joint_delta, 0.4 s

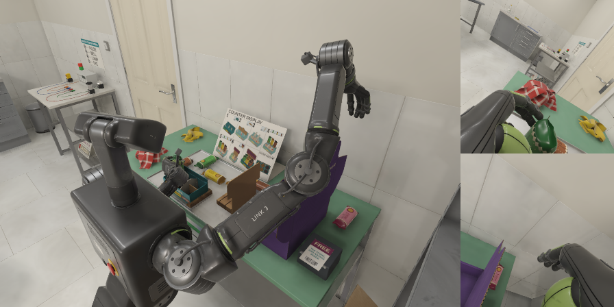R joints 121 22 -66 43 -116 102 -155, 600 -260 1381, 0 0 -100, 98 -19 0, 96, tips 15 -12 123, 21 106 124, 4 106 125, -13 107 122, -28 104 102. L joints 4 15 -1 118 -51 -88 134, 458 447 981, 82 45 -36, 48 -88 0, 49, tips 15 -14 124, 24 -79 125, 6 -78 125, -10 -42 56, -22 -42 51. Torso joints 452. Base. Camera -154 -540 1732, 60 60 -54, 69 -72 -2

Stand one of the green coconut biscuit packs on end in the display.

R500499499498499499499500 L461507507490518553529485t502471494i499516497m499515496r500500500l500500500 B500500500
